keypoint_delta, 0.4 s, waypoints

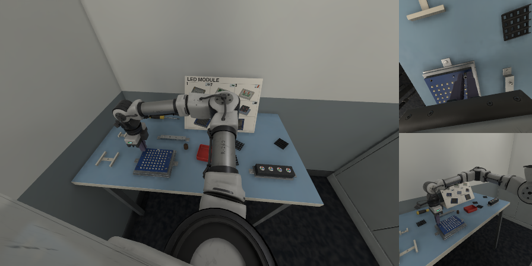R -276 524 400, 0 100 0, 9 0 100, 8. Base. Camera 579, 0 72 69, 100 0 0

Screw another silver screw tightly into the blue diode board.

R500508500500500504500500495 B500500500
